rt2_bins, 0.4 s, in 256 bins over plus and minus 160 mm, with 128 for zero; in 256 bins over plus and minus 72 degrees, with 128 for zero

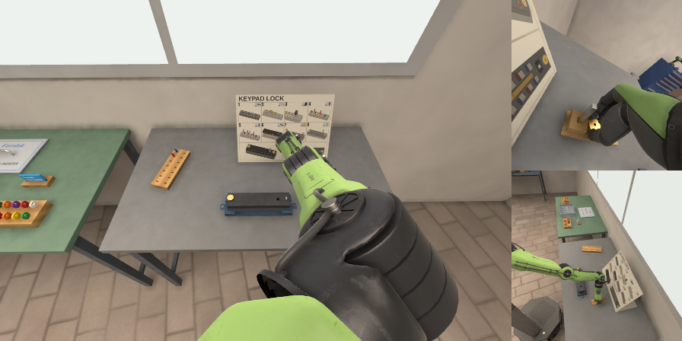R 335 -608 24, 0 0 -100, -89 -45 0, 16, tips 15 32 124, 24 64 125, 7 62 125, -10 40 60. Base. Head -46 52. Camera 103 -55 778, 43 -45 -78, -72 -70 0

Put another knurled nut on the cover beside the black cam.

0 128 128 140 128 128 128 253 128 128 128 128 128 128 128 128 128 128 128 127 128 128 128 128 128
